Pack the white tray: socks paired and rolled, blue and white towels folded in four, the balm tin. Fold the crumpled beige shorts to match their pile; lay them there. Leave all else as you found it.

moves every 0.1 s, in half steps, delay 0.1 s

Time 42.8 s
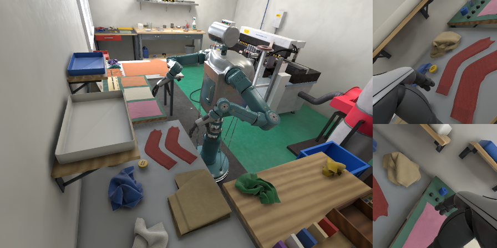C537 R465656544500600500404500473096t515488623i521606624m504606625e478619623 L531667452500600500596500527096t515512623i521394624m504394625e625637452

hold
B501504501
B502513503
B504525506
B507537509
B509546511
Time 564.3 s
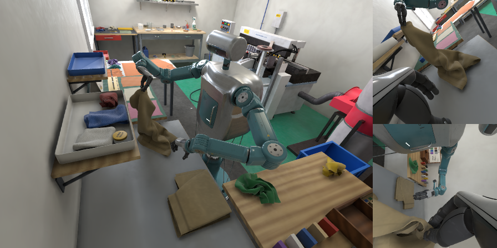C537 R443623494477574437581478445000t515536625i521550626m504551626e471633575 L503671412488598512569517429050t515486624i521420625m504420625e592624371

R500500500
hold
hold
hold
hold
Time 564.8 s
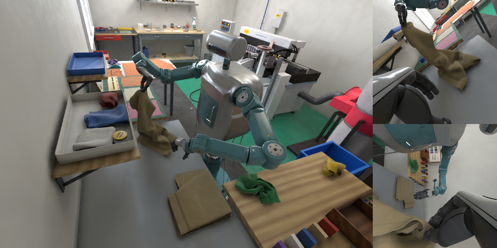C537 R443623494477574437581478445000t515536625i521550626m504551626e471633575 L503671412488599512569517429050t515486624i521420625m504420625e592624371

hold
hold
hold
hold
hold
hold
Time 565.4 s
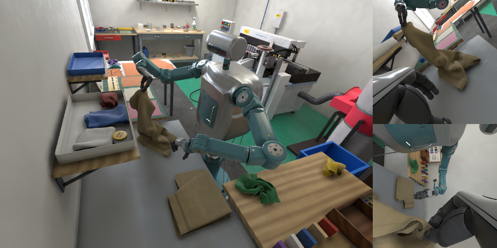C537 R443623494477574437581478445000t515536625i521550626m504551626e471633575 L503671412488599512569517429050t515486624i521420625m504420625e592624371

hold
hold
hold
L487522530497502499500t500495500i500504500m500504500e478516503
L473544561496502498500t500494500i500505500m500505500
R498500501501500497500 L468552571496502498500i500505500m500505500
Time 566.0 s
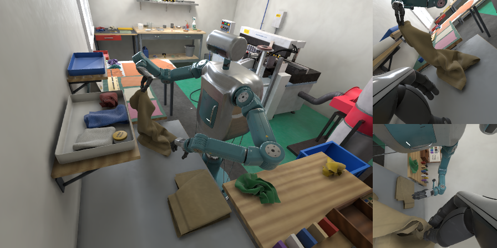C537 R443623493477574437581478445000t515536625i521550626m504551626e471633575 L500676419489599511568516428044t515482624i521424625m504424625e587628372

L470550568496502498500t500497500i500502500m500501500
R500500500500500500500 L473548564496504498500t501489498i500507499m500503499
L473546561498504497500t500498500i500502500m500501500
L475546557498502497500t500493499i500506499m500504500
L475544553496502498500t499505501i500497501m500500501
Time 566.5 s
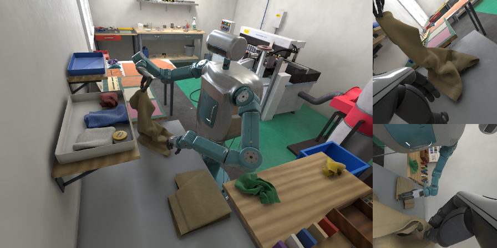C537 R442624494478574437580477445000t515536625i521550626m504551626e471633575 L492689435493599509567511426032t515475624i521430625m504427625e574642379

L479540548496502498500
L480538542496502498500
L484538537496502498500i500499500
L485536532496504498500
L488534525496504498500
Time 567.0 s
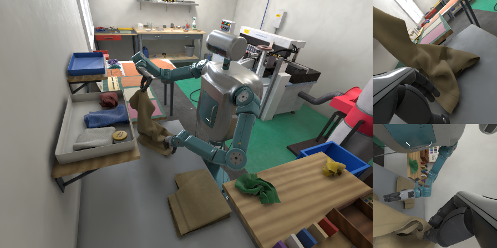C537 R442624494478574437580477445000t515536625i521550626m504551626e471633575 L487699446495600505565507424037t515479624i521427626m504427625e564650386

L491532518496502498500
L493530514
L493528512
L496526508
L496524508
